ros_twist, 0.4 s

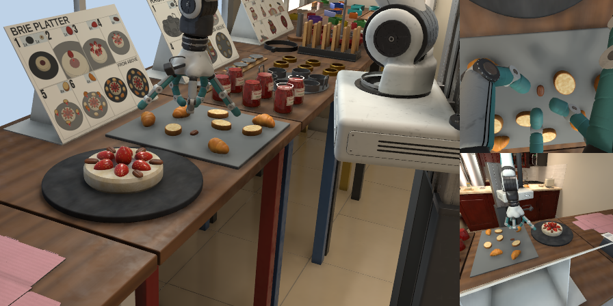R 503 -158 951, 6 2 -100, 27 -96 0, 35, tips 0 -25 132, 112 -37 129, 15 21 133, -15 21 133, -111 -36 131. Camera 211 1123 1413, 13 -91 -40, -99 -16 4

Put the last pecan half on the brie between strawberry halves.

twist: {linear: {x: -0.005, y: -0.081, z: -0.015}, angular: {x: 0.00, y: 0.08, z: -0.67}}
gripper: {position: 0.035}
thumb: {thumb_x: 0.000, thumb_y: 0.000, thumb_z: 0.000}
index: {index_x: 0.000, index_y: 0.000, index_z: 0.000}
middle: {middle_x: 0.000, middle_y: 0.000, middle_z: 0.000}
ring: {ring_x: 0.000, ring_y: 0.000, ring_z: 0.000}
little: {little_x: 0.000, little_y: 0.000, little_z: 0.000}
